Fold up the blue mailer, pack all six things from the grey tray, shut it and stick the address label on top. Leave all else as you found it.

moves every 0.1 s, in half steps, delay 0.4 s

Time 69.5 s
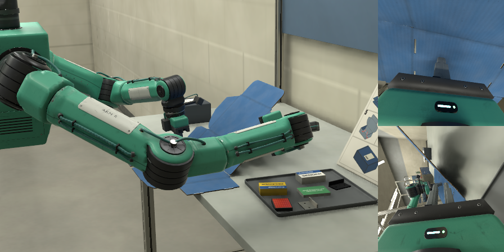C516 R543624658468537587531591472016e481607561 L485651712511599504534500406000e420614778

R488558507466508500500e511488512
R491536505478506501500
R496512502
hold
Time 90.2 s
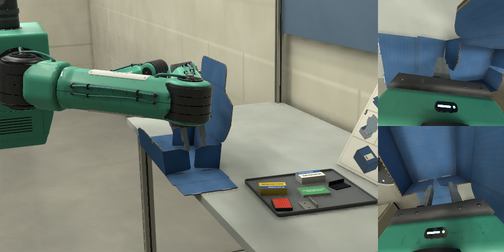C516 R498633668514599505594486532040e493577573 L480641736528593477526470408000e391614797

L394502500501500511500
L404502477501500511500
L447502447500502509500
L497502431499502507500
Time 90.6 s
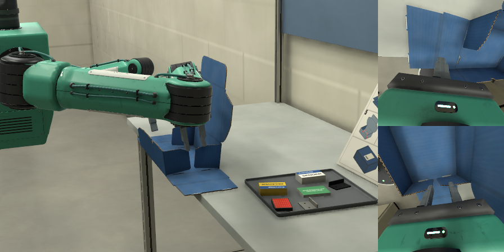C516 R498633668514599505594486532040e493577573 L460641745519595476528472408000e375608805

L546500450497502506500
L571498480495500507500
L581496486496500505500
L580496471e586518465
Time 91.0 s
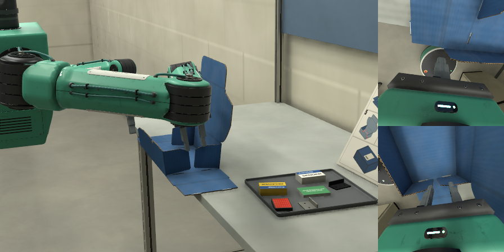C516 R498633668514599505594485532040e493577573 L445642738512596477529474408000e365604808

L568496450
L552498431
L523500420
L497500418500500500500
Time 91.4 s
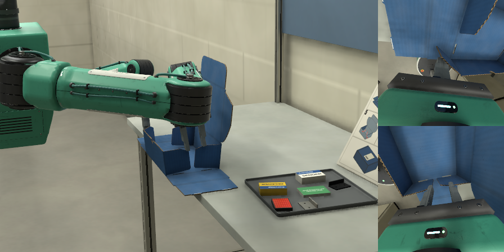C516 R498633668514599505594486532040e493577573 L459641733508596474530472409000e381611802

L478500433499500503500
L473500453498502505500
L481500476
L492498489499500503500
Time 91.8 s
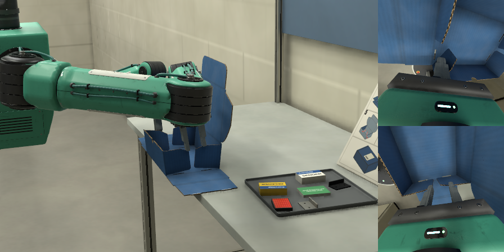C516 R498633668514599505594486532040e493577573 L468641719508596474530473409000e397615794

hold
L502500504
L516500530497500495500
L530498556494498489500
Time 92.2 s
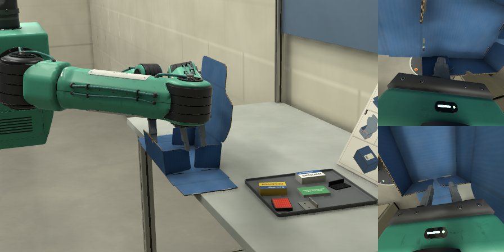C516 R498633668514599505594486532040e493577573 L464642710505596473530473409000e402618789

L521496573492498484500
L501498579489498483500
L478498578488498482500
L464500576487498480500
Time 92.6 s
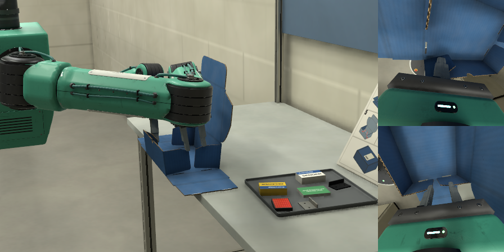C516 R498633668513599505594486532040e493577573 L466642714507596472530471409000e400618790

L458500579488498482500
L458500586491498487500
L461500589492498489500
L461500589493498488500
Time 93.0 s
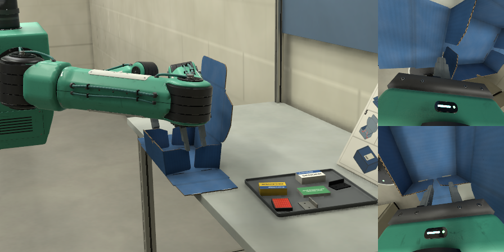C516 R498633668514599505594486532040e493577573 L465641731520591465527460412000e383614800

L461500589493498488500
L461502584492498489500
L461516571490498485500
L462532552489498483500
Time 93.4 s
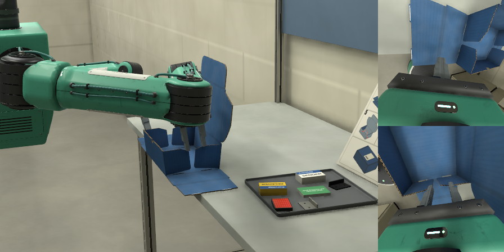C516 R498633668514599505594486532040e493577573 L456641749530586459523451416000e358604808

L466552521487498484500
L473562496487498484500
L484544491493498490500
L493516495
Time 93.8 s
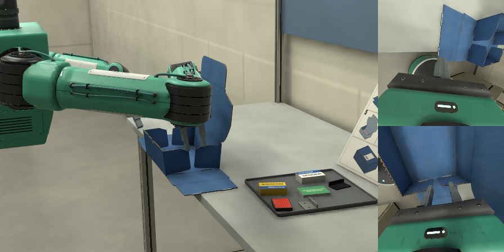C516 R498633668514599505594486532040e493577573 L448644766539580454518444419000e339586812

L498500496
hold
hold
hold
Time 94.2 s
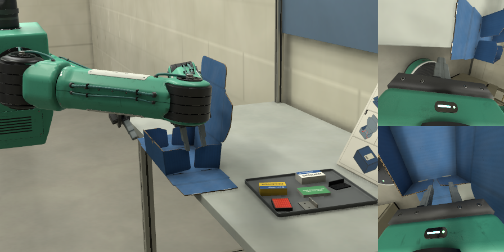C516 R498633668514599505594486532040e493577573 L443654766546572449514437424000e334579811

L514510484
L528520471500502500500e520558496
L534524466
L530518468
L516494475500502500500
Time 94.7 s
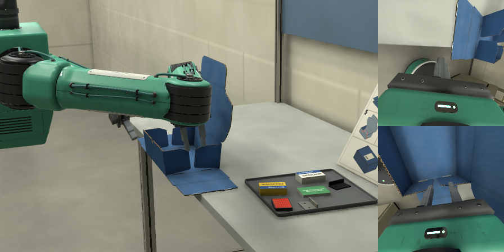C516 R498633668514599505594486532040e493577573 L443654766546573449514437424000e334579811

L506462486
L502438487499502503500
L501428481499502507500
L505424475498504508500
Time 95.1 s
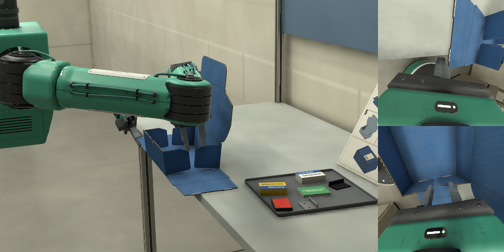C516 R498633668514599505594486532040e493577573 L450659759546572448514437424000e338591810

L506428469496504509500
L509430461490506510500
L511434453487506509514
L522440448486506508509
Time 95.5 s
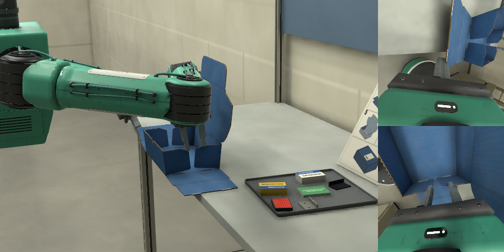C516 R498633668514599505594486532040e493577573 L450646757543574447514437424000e339588811

L533448446488506507516
L550456449495502503500
L560466452504498500529
L568476450514496497500
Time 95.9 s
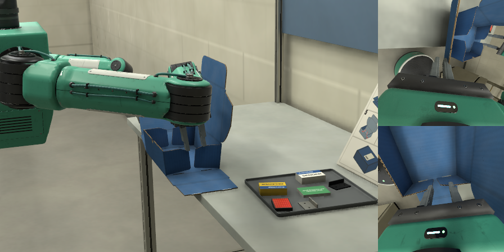C516 R498633668514599505594486532040e493577573 L452632749536572441516433428014e344590811

L568484453521496498510
L561490454526494497500
L553496460530494497505
L540504469535492497500
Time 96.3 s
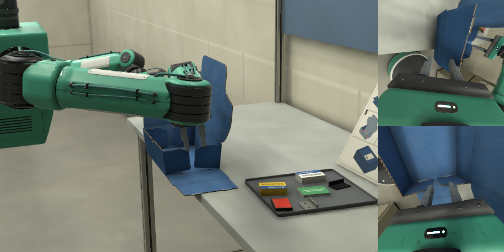C516 R498633668514599505594486532040e493577573 L463624739534572440517432428042e359601809

L532508479537492496505
L526514481537492496500
L524518481537492496500
L520520482537492496500
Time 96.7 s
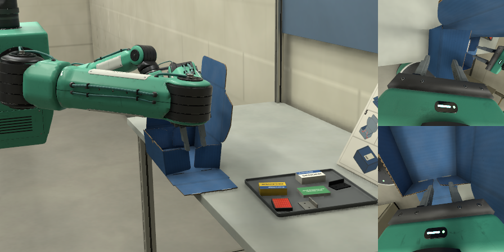C516 R498633668514599505594486532040e493576573 L476623731537582456519447417057e381606804

L514522488538492498504
L509522491538492500500
L503524494535492502500
L502532495526494502500
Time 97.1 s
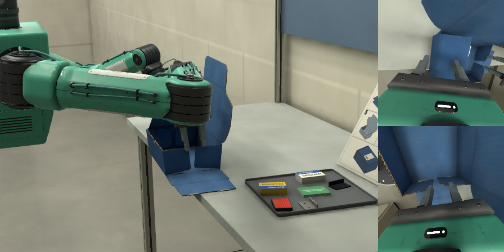C516 R498633668514599505594486531040e493576573 L481626727541590482523471407062e396606799

R498510496 L502540495516496500496e518508486
L499550494507498501500
L499556494503500501483
L497558499
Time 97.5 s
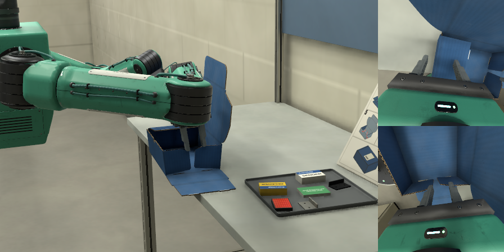C516 R498633668513599505594486532040e493577573 L483630725541591507529495404066e407606793

L496554505
L496534505
L496514502
hold
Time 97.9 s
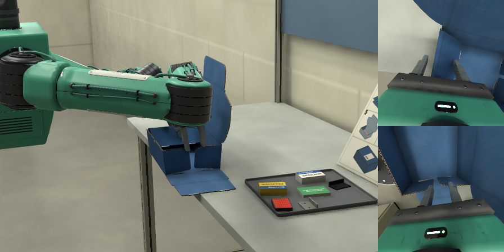C516 R498633668513599505594486532039e493577573 L484640724541590513530500405066e409609790

L498500501501500502488
hold
L498498501500500500485
L497500506
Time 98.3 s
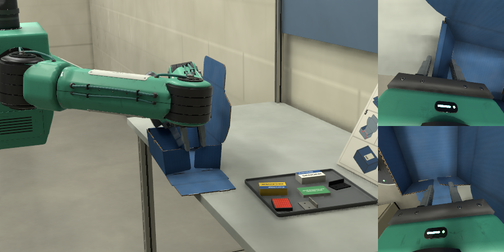C516 R498633668513599505594486532039e493577573 L483646725541591513530500404049e406612790

L497502511500500500490
L494502514501500502490
L494504514503498501491
L497504511503498501492
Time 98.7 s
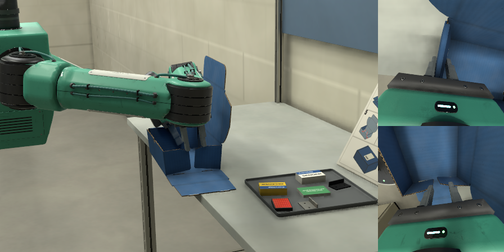C516 R498633668513599505594486532040e493577573 L483646725540591512529500404024e406612791

L498504505503498501495
L498504505503498501495
L498504505503498501495
hold
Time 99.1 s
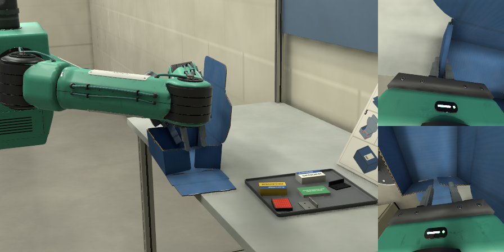C516 R498633667513599505594486532040e493577573 L483646727541591511529499404010e404612792

hold
L498504505501496502508
L498506505
L498514505
L498526505
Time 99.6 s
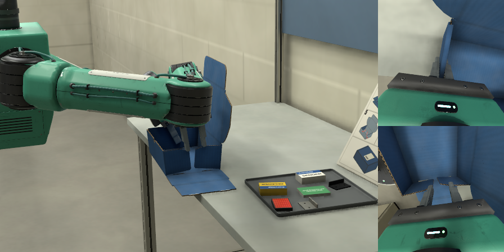C516 R498633667513599505594486532040e493577573 L483646727541590511528499404009e404612792

L498534505503498501508
L497538504
L497538504
L499544503e494510497
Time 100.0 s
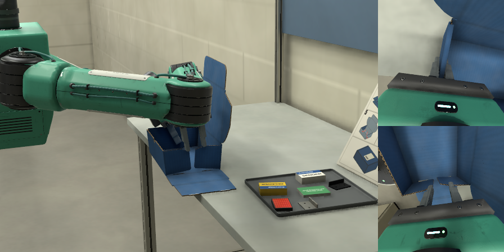C516 R498633667513599505594486532040e493577573 L483647727541590511529499404010e403612792

L500542504
L502542504
L503540505503498494500
hold
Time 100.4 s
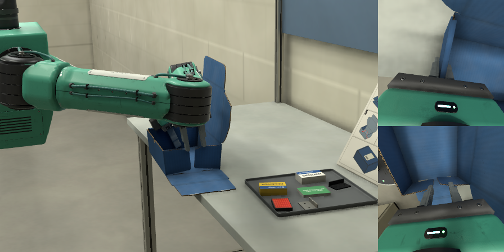C516 R498633667514599505594486532040e493577573 L482650727539591511529499404010e403613792

R498504496499502503500 L503538505503498494490
R491480482499508514500 L503530505
R482452466498516526496 L503520505
R487450459503526523500 L503510505
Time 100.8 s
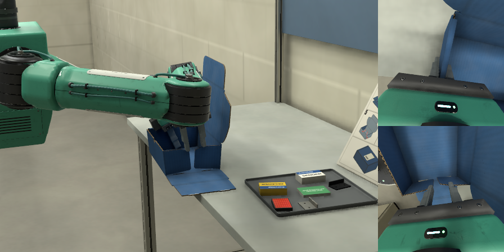C516 R498633667514599505594486532039e493577573 L482650727537592511529500404010e404612792

R494466455508532516487e483488448 L505500504
R500484453510534510500 L504498503
R501490452511534508493
R501496452512536505500
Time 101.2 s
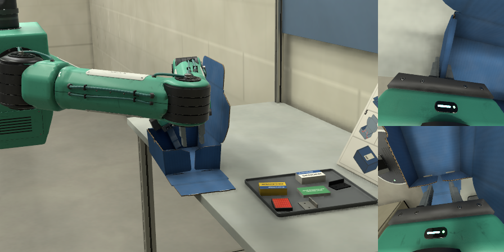C516 R496628663503600504597497524035e492576570 L482650727537592511529500404009e404612792

R501498452512536505492
R504498452512536505500
R503498451512536505495
R501500452512534505500
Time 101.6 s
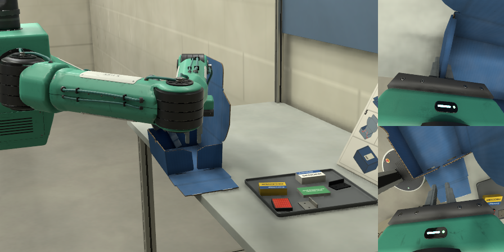C516 R496625653497599512600503499021e488575557 L483650728539591512529500404009e404613792

R502500453512534505493
R501506456512536505500
R501510459512536505500e457498448
R500512462514534509500
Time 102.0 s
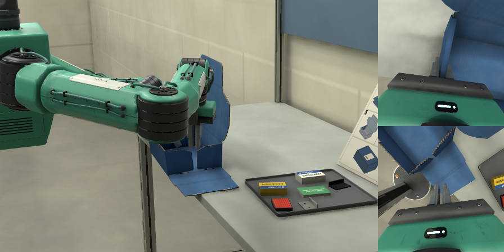C516 R497624643499598522596507473007e480576542 L483650728539591512529500404009e403613792

R499514464516532512500
R496518468516530514500
R497520470516530514500
R498522471516530514500
